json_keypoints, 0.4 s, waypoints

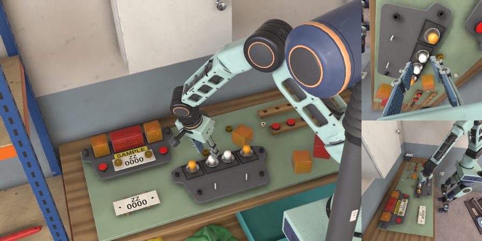R 482 235 129, 20 -28 -94, 81 59 -1, 46. Base. Camera -565 561 1187, 74 -18 -64, -30 -95 -8
{"arm": {"points": [459.0, 268.5, 241.5, 455.8, 215.9, 128.8, 509.1, 254.9, 128.4]}, "base": [0.0, 0.0, 0.000]}

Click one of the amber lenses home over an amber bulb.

{"arm": {"points": [446.5, 162.0, 245.7, 421.2, 121.6, 129.8, 489.9, 144.1, 129.5]}, "base": [-0.1, 0.1, 0.000]}
